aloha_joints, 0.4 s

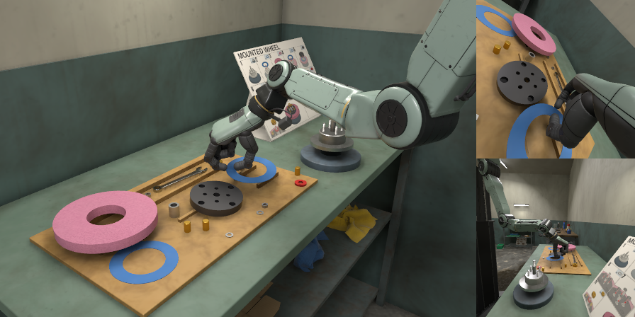R joints 6 18 76 32 -70 -72, 661 50 48, 14 -6 -99, 53 85 3, 6, tips 23 37 128, 24 71 131, 8 53 78, -13 50 70. Torso joints 804. Base. Camera -116 556 493, 75 -52 -41, -57 -83 0
[0.102, 0.306, 1.323, 0.567, -1.224, -1.249, 0.05, 0.023, 0.037, 0.128, 0.024, 0.071, 0.131, 0.008, 0.053, 0.078, -0.013, 0.050, 0.070, 0.804, 0.000, 0.000, 0.000]

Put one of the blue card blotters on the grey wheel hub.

[-0.087, 0.305, 1.375, 0.353, -1.086, -0.760, 0.02, 0.023, 0.039, 0.127, 0.024, 0.068, 0.129, 0.008, 0.053, 0.078, -0.013, 0.050, 0.070, 0.804, 0.000, 0.000, 0.000]
